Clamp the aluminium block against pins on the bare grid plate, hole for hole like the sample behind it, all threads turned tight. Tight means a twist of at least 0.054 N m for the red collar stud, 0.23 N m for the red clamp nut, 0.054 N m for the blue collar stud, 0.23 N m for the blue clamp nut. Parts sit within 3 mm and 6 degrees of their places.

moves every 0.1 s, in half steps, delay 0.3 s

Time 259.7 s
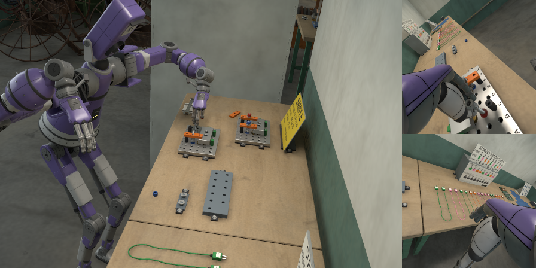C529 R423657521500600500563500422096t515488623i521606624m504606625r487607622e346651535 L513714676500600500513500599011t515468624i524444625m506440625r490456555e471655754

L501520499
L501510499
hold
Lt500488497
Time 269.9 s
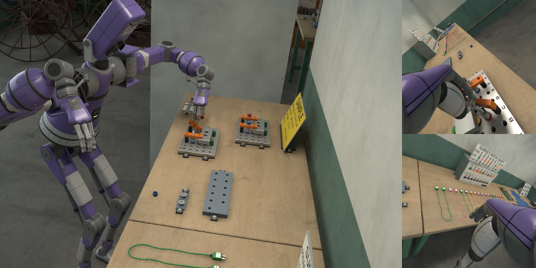C529 R423657521500600500563500422096t515488623i521606624m504606625r487607622e345651535 L513709676500599487511513598000t517454620i523445624m506445621r490457556e466655757

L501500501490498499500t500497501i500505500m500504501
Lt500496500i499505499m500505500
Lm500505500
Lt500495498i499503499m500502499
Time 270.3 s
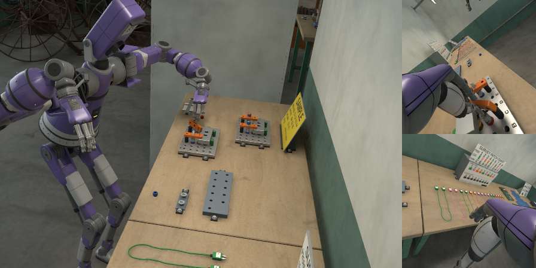C529 R423657521500600500563500422096t515488623i521606624m504606625r487607622e345651535 L513709677501596471508529595002t515461624i524445626m506443625r490460565e462656759

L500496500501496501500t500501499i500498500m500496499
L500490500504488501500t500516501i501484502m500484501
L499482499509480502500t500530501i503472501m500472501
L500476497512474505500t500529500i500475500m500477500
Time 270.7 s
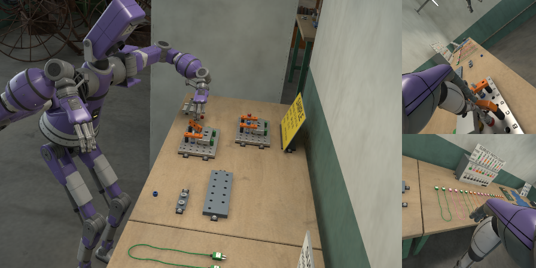C529 R423657521500600500563500422096t515488623i521606624m504606625r487607622e345651535 L513709677501595470508530595000t515458624i523449625m506447625r490460566e462656759

L500478497513470506500i499482498m500484499
L500486497512468505500
L500490497512468505500
L501490496512470505500
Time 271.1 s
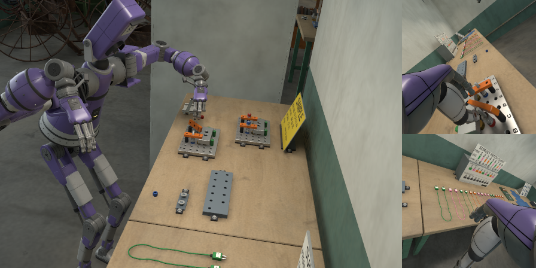C529 R423657521500600500563500422096t515488623i521606624m504606625r487607622e345651535 L513706677503597476494524597045t515483625i525424627m506423626r490460566e459656760

L501488496512470505500
L500490494512468505500
L500490494513468506500
L501490496513470506500
